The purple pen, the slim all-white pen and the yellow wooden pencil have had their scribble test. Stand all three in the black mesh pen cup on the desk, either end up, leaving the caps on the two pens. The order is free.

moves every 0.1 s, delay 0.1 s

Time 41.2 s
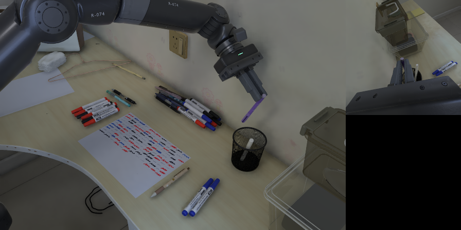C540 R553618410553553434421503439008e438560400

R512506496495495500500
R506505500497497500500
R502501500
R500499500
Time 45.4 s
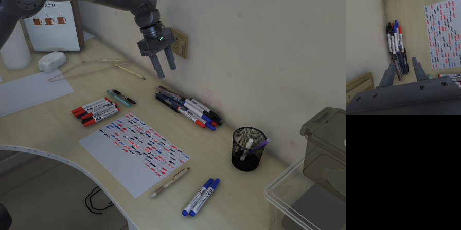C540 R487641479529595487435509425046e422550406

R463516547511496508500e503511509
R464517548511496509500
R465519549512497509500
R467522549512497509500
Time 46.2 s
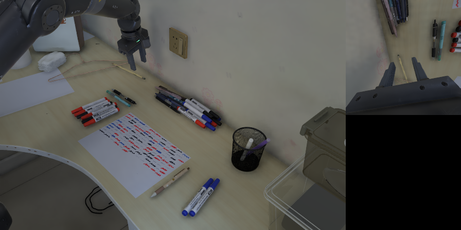C540 R462659517505598517439517423046e426566418

R496521526507498504500
R499515517504499502500
R501509510
hold
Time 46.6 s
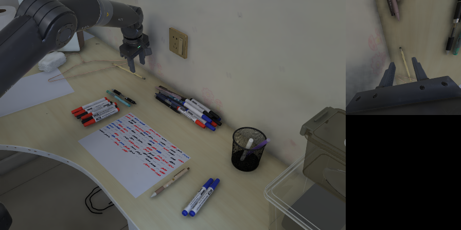C540 R460665525501597523439519423046e427575422

hold
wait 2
R500500500
hold
R497505503499501498478
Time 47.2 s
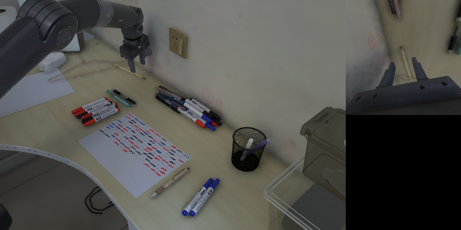C540 R460666525501597523439519423046e428575422

R493514509496502495500
R490521513494502493500
R492524512494501493500
R496520508496501494500
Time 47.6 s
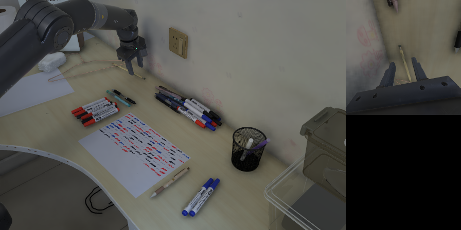C540 R458671528508598518439519423040e423579427

R499516504
R501509502
R501507500
hold
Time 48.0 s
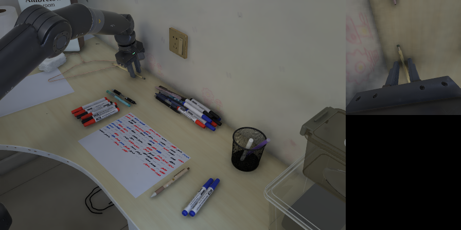C540 R457677530512598515439519423025e420585432

R500504501500500500476
hold
R500504501500500500500
hold
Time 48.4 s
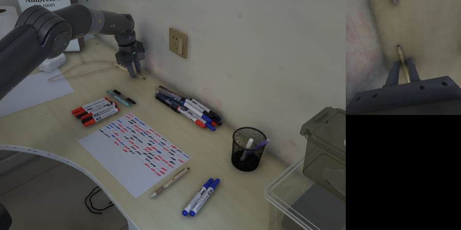C540 R457677530512598514439518423016e420585432

hold
hold
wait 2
R501496500498501496500
R500488499495501492500
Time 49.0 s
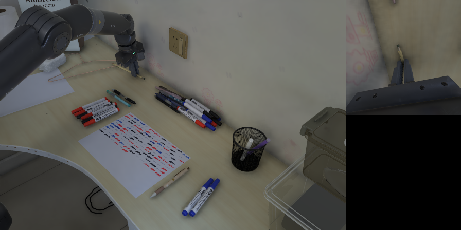C540 R457677530512598514439519423007e419585432

R498480499491502488500
R496477498489502486500
R495477497488503485500
R495476496488503484500
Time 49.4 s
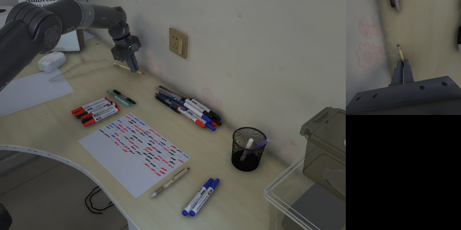C540 R456670529528596502440520422006e409584437

R496478494488503484500
R498481491489503486500
R503485487491502489500
R506490485494501493500
